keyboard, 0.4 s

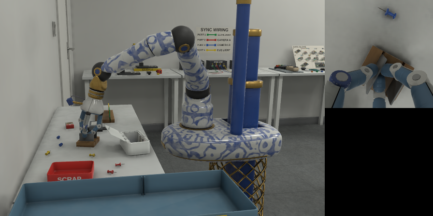R -296 403 1303, -27 96 -4, 10 7 99, 5, tips 0 -10 148, 9 6 147, -9 6 147. Base. Camera 451, 0 22 97, 100 -1 0

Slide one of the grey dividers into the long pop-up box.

> x5 thumb 0 4 -3 index -4 -3 -4 middle 4 -2 -3
